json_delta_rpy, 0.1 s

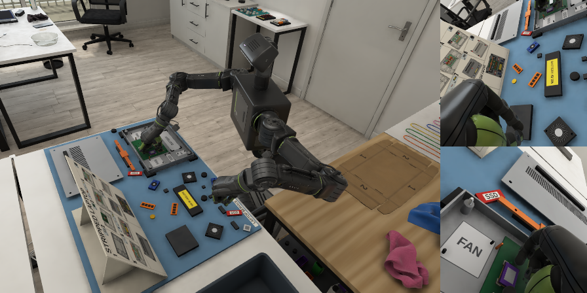R 504 -15 23, 0 0 -100, 95 32 0, 17, tips 17 24 107, 17 69 107, 6 43 70, -10 41 61, -22 41 55. L 299 485 212, -1 0 -100, -77 64 0, 0, tips 13 -43 123, 18 -53 126, 6 -44 68, -10 -41 61, -22 -40 55. Base. Camera 520 1072 954, -23 -74 -64, -97 25 7

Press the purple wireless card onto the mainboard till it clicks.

{"right": {"position": {"x": -0.1, "y": 0.0, "z": 0.6}, "grip": 0.17, "ring": {"ring_x": 0.1, "ring_y": -0.1, "ring_z": 1.5}, "little": {"little_x": -0.3, "little_y": 0.0, "little_z": 1.4}}}
